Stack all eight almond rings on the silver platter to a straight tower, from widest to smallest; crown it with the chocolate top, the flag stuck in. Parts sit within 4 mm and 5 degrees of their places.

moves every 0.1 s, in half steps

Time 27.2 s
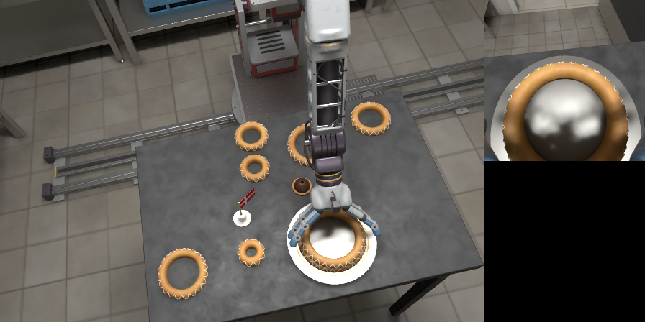C560 R534755336507575434401500490126t519402629i518599631m482600630r482400630e525622417

hold
R500496500t500502502i500498502m500497502r500503502
R500484500t500505504i500494504m500494504r500506504
R500468506t500507506i500492505m500492505r500508505
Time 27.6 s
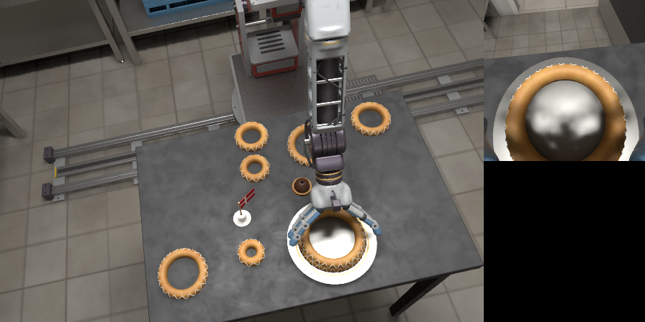C560 R534753336507574434401500490126t519403630i518598632m482599631r482401631e525621418

R499460523t500509507i500490506m500490505r500509505
R495460545t500510508i500490507m500489507r500510507
R493466571498500501500t500505504i500490507m500489507r500511507
R491476593t500504503m500496503
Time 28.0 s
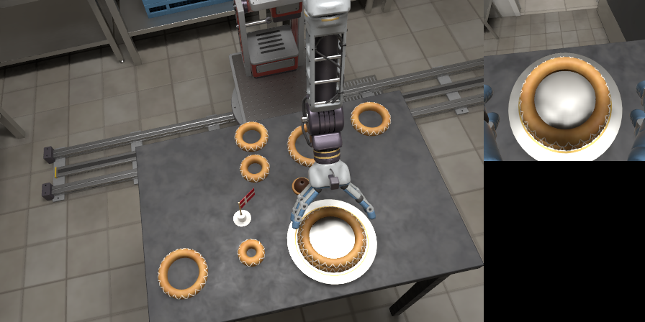C560 R533746345507574433401500490126t519412638i518588638m482588638r482411638e525611422

R492486603t500504503m500496503
R490492604t500503501i500493503m500495502r500506503
R490498604t500509505i500484507m500484507r500516507
R491504605t500501501i500500499m500499501r500499500
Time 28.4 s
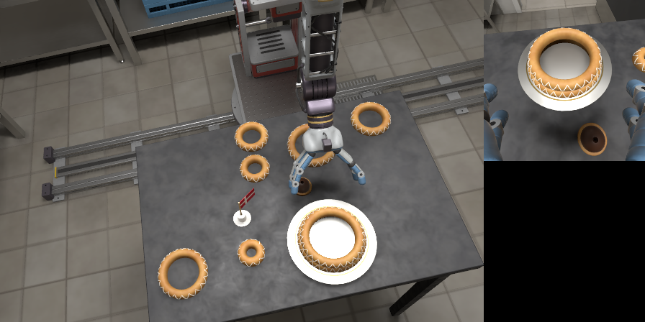C560 R531743370507574433401500490126t519418641i518576644m482578643r482423644e525603426

R490508604500500500500t500503502i500496502m500496502r500504502
R490512604t500501502i500504499m500503500r500496499
R490518604t500499500i500505498m500504498r500496498
R492524601t500497498i500506497m500505497r500494497
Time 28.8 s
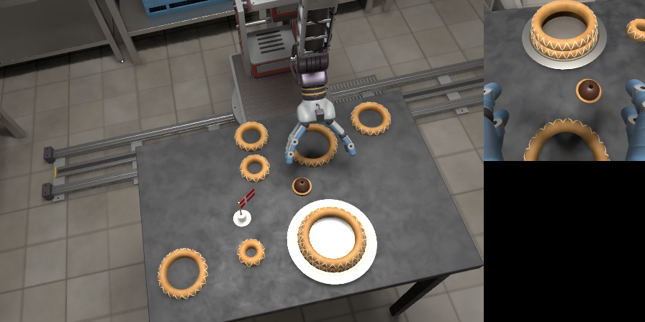C560 R529746392507574433401500490126t519418643i518581643m482581643r482419643e525605425

R491534593498500501500t500497498
R491542580m500502499
R494540556
R497530532
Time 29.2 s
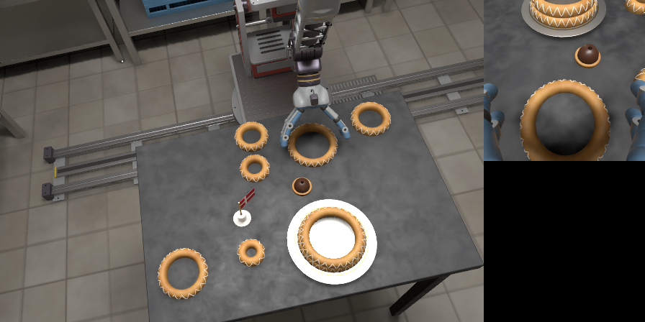C560 R527753406507573432401500490126t519416641i518584641m482584641r482416641e526617419

R500518513
hold
R500500500
hold
R500504500
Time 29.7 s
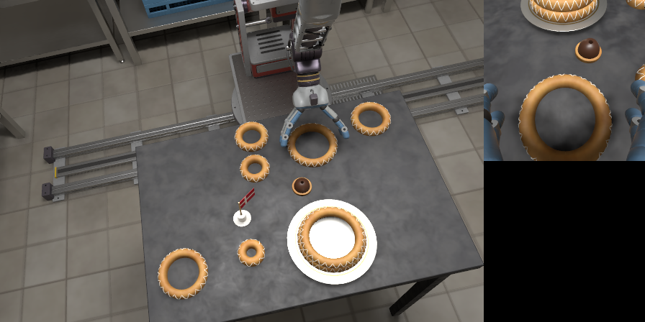C560 R527755408507573432401500490126t519416641i518584641m482584641r482416641e526620418

R500522500
R501538502t500504503i500498502m500498502r500503502
R500536500t500508505i500494504m500494504r500507504
R500524500t500510505i500491505m500491505r500510505
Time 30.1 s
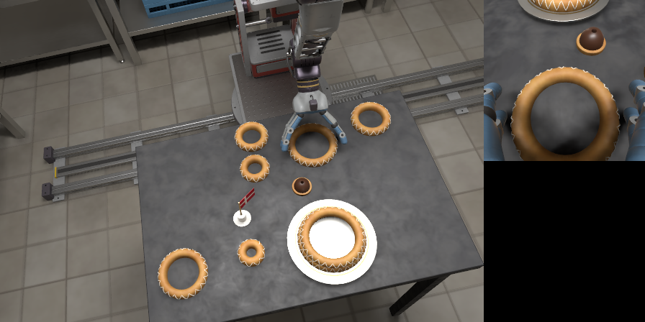C560 R527762408507573432401500490126t519421644i518581643m482581643r482420643e526627416

R500512500t500511503i500489504m500489504r500511504
Rt500509502i500491503m500493503r500511503
Ri500496501m500499500r500498499
Rt500502500i500497501m500502500r500497499
